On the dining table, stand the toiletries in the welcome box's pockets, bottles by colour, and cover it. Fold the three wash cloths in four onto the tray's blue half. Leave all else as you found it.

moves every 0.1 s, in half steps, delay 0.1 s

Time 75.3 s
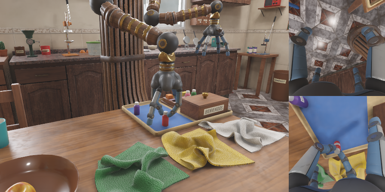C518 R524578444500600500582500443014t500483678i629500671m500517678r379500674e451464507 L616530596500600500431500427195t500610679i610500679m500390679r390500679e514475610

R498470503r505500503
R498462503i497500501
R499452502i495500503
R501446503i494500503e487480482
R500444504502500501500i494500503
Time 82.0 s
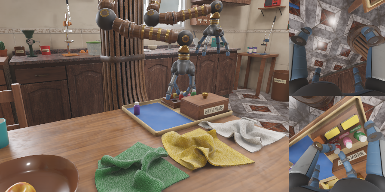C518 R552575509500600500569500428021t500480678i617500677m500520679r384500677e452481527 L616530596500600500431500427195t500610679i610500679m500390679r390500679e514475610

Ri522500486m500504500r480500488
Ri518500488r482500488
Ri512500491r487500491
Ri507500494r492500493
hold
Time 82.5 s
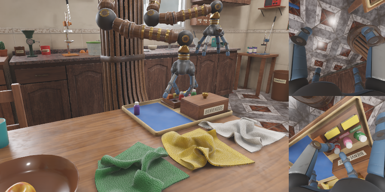C518 R552575509500600500569500428029t500476678i642500661m500525678r358500661e452481527 L616530596500600500431500427195t500610679i610500679m500390679r390500679e514475610

Rr497500498
hold
R501496503
R501490503
R498480503
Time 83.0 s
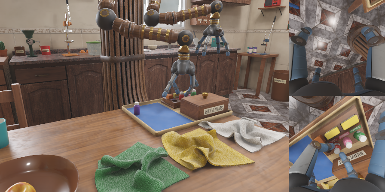C518 R553575509500600500569500428030t500476678i646500658m500525679r354500657e452481527 L616530596500600500431500427195t500610679i610500679m500390679r390500679e514475610

R498470503
R499462502
R496458500
R481460493e481490485
R460472481e464490486
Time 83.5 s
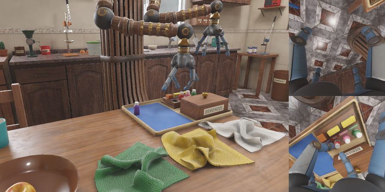C518 R552566509500600500569500428030t500476678i646500658m500525679r354500658e450480526 L616530596500600500431500427195t500610679i610500679m500390679r390500679e514475610

R443484470e452492493
R434494465e449490498
R433498464e448490500
R433500464e449490498
R432500466e451488499
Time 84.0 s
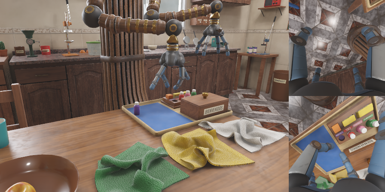C518 R535563500500600500569499428030t500476678i646500658m500525679r354500658e436478525 L616530596500600500431500427195t500610679i610500679m500390679r390500679e514475610

R433498464e451486499
R433498464500502500500e452484500
R433500464
R433500464
R432500466
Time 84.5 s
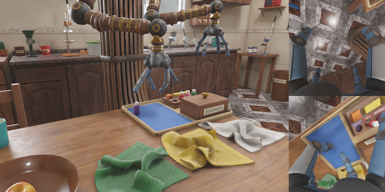C518 R516564489501600500569499427030t500476678i646500658m500525679r354500658e421474526 L616530596500600500431500427195t500610679i610500679m500390679r390500679e514475610

R433498464
R433498464
R433502464
R436508466
R450514475e481488497
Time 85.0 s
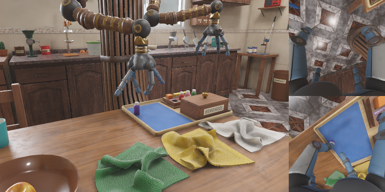C518 R497564478501600500569499427030t500476678i646500658m500525679r354500658e409470527 L616530596500600500431500427195t500610679i610500679m500390679r390500679e515475610

R473518487
R491522496
R497526501
R499526502
R500524504
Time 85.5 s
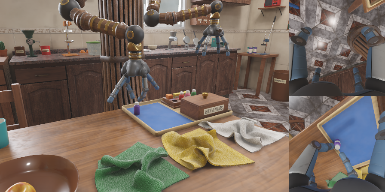C518 R492571475500600500569500427030t500476678i646500658m500525679r354500658e406469528 L617530596500600500431500427195t500610679i610500679m500390679r390500679e515475610

R500522504
R501520503
R501516503
R501510503
R499504502
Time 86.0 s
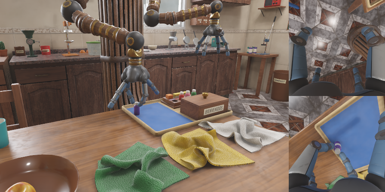C518 R492577475500600500569500427030t500476678i646500658m500525679r354500658e409471529 L616530596500600500431500427195t500610679i610500679m500390679r390500679e515475610

hold
hold
R502498501
R504498498t500503499i498500502m500495498r503500502
Rt500501500i501500500m500499500r500500499
Rt500504501m500496501r499500499
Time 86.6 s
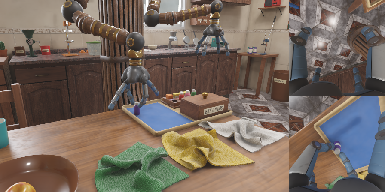C518 R492578475500600500569500427027t500477678i645500658m500523678r356500659e410472529 L616530596500600500431500427195t500610679i610500679m500390679r390500679e515475610

Rt500503501
Rt500504500m500496500
Rt500505500m500494500
Rt500503499i500500499m500495498r501500502
Rt500501500m500498500r500500501
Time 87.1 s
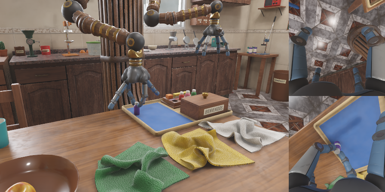C518 R492578475500600500569500427017t500482679i645500659m500518679r353500657e410472529 L616530596500600500431500427195t500610679i610500679m500390679r390500679e515475610

Rt500502499m500496498r501500501
Rt500506497i500500499m500492496r503500503
Rt500508496i497500503m500489494r508500506
Ri494500504
Ri494500505r508500506
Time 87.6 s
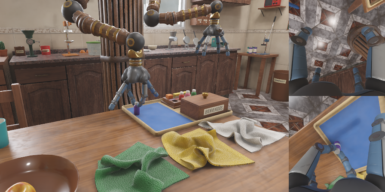C518 R492578475500600500569500427014t500483678i638500665m500517679r359500662e410472529 L616530596500600500431500427195t500610679i610500679m500390679r390500679e515475610

Ri494500505r508500506
Ri492500505r508500505
Ri495500503r508500505
Ri498500501r508500505
R499496502r508500505
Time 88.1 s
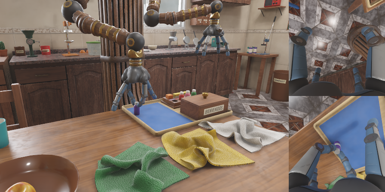C518 R492578475500600500569500427014t500483678i624500674m500517678r371500670e410472529 L616530596500600500431500427195t500610679i610500679m500390679r390500679e515475610

R499490502r509500505
R501482503r509500504
R501472503
R498464503i505500497r505500502
R500456504
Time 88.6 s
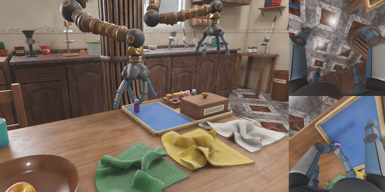C518 R492573475500600500569500427014t500483678i624500674m500517678r383500676e408471529 L616530596500600500431500427195t500610679i610500679m500390679r390500679e515475610

R501450503e489482484
R501446503
R501446503
R504448505
R511452509
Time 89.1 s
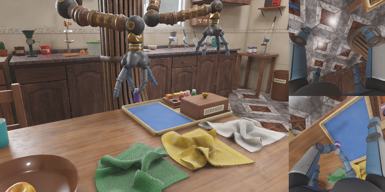C518 R492560475500600499569499427014t500483678i629500671m500517678r385500677e404467527 L616530596500600500431500427195t500610679i610500679m500390679r390500679e515475610

R529468521
R550484532
R559492538
R559496538
R559498538500498500500
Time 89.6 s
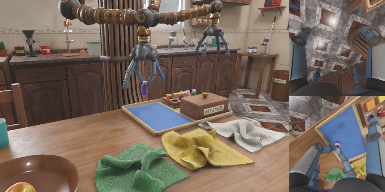C518 R505554482500600500569500427014t500483678i629500671m500517678r385500677e410469524 L617530596500600500431500427195t500610679i610500679m500390679r390500679e515475610

R558498539e544510488
R559498538
R559498538
R559498538
R559498538
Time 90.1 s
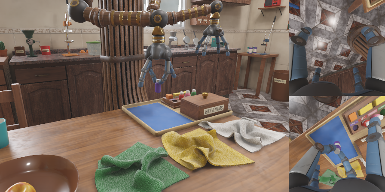C518 R520554491500600500569500428014t500483678i629500671m500517678r385500677e420472523 L616530596500600500431500427195t500610679i610500679m500390679r390500679e514475610

R559500538
R557498537
R558498539e552508493
R556500538e552506493
R544508531
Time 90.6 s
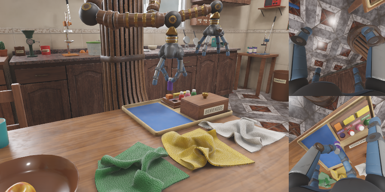C518 R537554501500600500569500428014t500483678i629500671m500517678r385500677e433475522 L616530596500600500431500427195t500610679i610500679m500390679r390500679e514475610

R530518519
R516524512
R505526508
R501526503
R499524502
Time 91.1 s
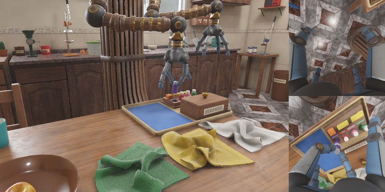C518 R542560505500600500569500428014t500483678i629500671m500517678r385500677e440477523 L616530596500600500431500427195t500610679i610500679m500390679r390500679e514475610

R499524502
R501524503
R501522503
R498518503
R498512503
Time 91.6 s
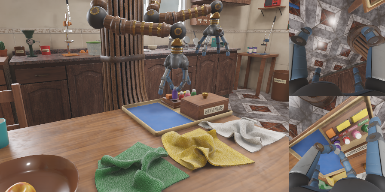C518 R543567504500600500569500428014t500483678i629500671m500517678r385500677e441479525 L617530596500600500431500427195t500610679i610500679m500390679r390500679e514475610

R499508502
hold
R501498503
hold
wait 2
R501500503500502500500
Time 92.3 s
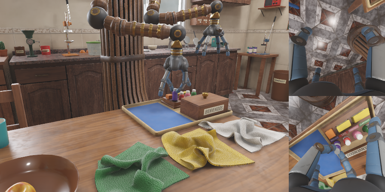C518 R543569504500600500569500428014t500483678i629500671m500517678r385500677e442480526 L616530596500600500431500427195t500610679i610500679m500390679r390500679e514475610

R502504501
R502506501
R499506502
R499506502e506496494
R501506503
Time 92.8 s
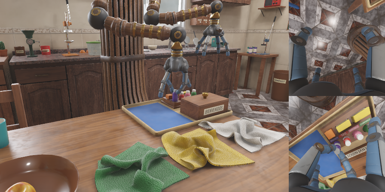C518 R543571504500600500569500427014t500483678i629500671m500517678r385500677e442480526 L617530596500600500431500427195t500610679i610500679m500390679r390500679e514475610

R501506503t500507496m501491496
R500506504
R500506504
R499506502
R499506502
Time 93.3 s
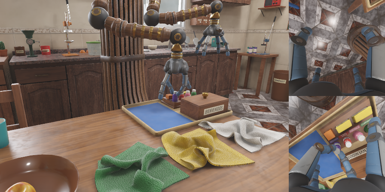C518 R543573504500600500569500427014t500484678i629500671m501517679r385500677e443480526 L616530596500600500431500427195t500610679i610500679m500390679r390500679e514475610

R501506503
R501506503
R501504503m500490495
hold
hold
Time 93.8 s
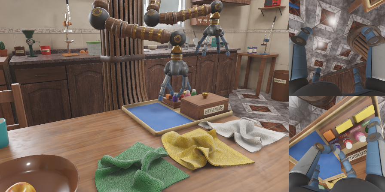C518 R543575504500600500569500427014t500484678i629500671m501517679r385500677e444480527 L616530596500600500431500427195t500610679i610500679m500390679r390500679e514475610

hold
R498500503t500503498m500495497
Rt500501500m500499500
Rt500499500m500501500
Rt500499500m500502500
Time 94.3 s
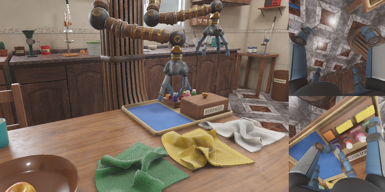C518 R543575504500600500569500427016t500483679i629500671m501518679r385500677e443480527 L616530596500600500431500427195t500610679i610500679m500390679r390500679e514475610

Rt500498500m500503500
Rt500497500m500503500
R501498503t500493500i507500495m500507500r487500494
Rm500505500r479500489
Rt500497500i513500490r483500490
Rr485500489
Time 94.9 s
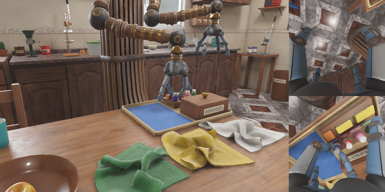C518 R543576504500600500569500427028t500476679i633500669m501524679r374500672e443480527 L616530596500600500431500427195t500610679i610500679m500390679r390500679e514475610

Ri509500492r488500491
Rr489500492
Ri505500496
Ri503500497r498500498
Ri503500497
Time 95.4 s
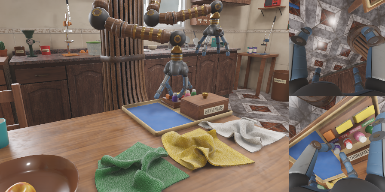C518 R543576504500600500569500427030t500476679i640500663m501525679r355500658e443480527 L616530596500600500431500427195t500610679i610500679m500390679r390500679e514475610

R499494502i505500496r498500498
R499490502i503500497r496500496
R501482503i506500494
R501472503
R499464502i505500496
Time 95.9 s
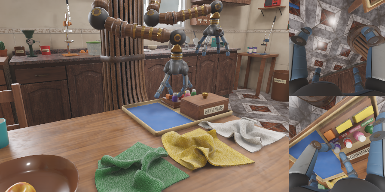C518 R543574504500600500569500427030t500476679i640500663m501525679r357500660e443480526 L616530596500600500431500427195t500610679i610500679m500390679r390500679e514475610

R499458502i508500493
R501454503i505500496
R502454501i503500497e502488482
R512460493499502502500t500495500m499505500e514486478
R528470482499506502500e533488478
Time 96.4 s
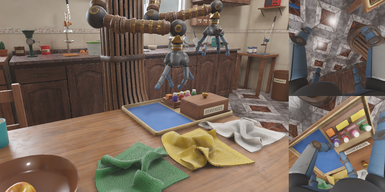C518 R543562504500600500568500427030t500476679i645500658m501525679r357500660e441478524 L616530596500600500431500427195t500610679i610500679m500390679r390500679e514475610

R541480474500508500500e546488480
R547490468500510500500m500502500e553488480
R550496466500512500500e558486480
R550498466498512499500e557486482
R548498466498510499500e556482483
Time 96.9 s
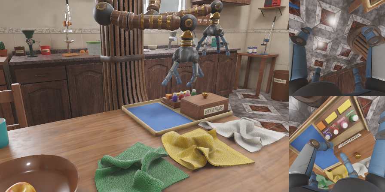C518 R554558496499600500562501422040t500471679i646500658m500530679r357500660e453475518 L617530596500600500431500427195t500610679i610500679m500390679r390500679e514475610

R548498466498510499500e559480483
R549496465498512499500e559478483
R549498468498512499500e559478486
R547500468498510499500e560476488
R543506470498510499500e558478495
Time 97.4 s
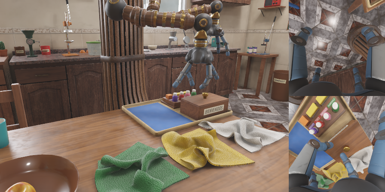C518 R568558486499600500553501415040t500471679i646500658m500530679r357500660e469469514 L616530596500600500431500427195t500610679i610500679m500390679r390500679e514475610

R533514478e549484498
R518520490499502497500e532492502
R505522496
R500522500
R498522503
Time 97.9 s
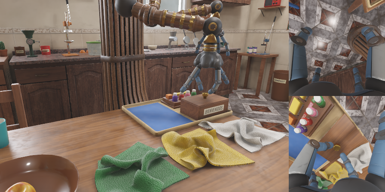C518 R575563480499600500549501413040t500471679i646500658m500530679r357500660e480466513 L617530596500600500431500427195t500610679i610500679m500390679r390500679e514475610

R500520504
R501514503
R501510503
hold
R498500503
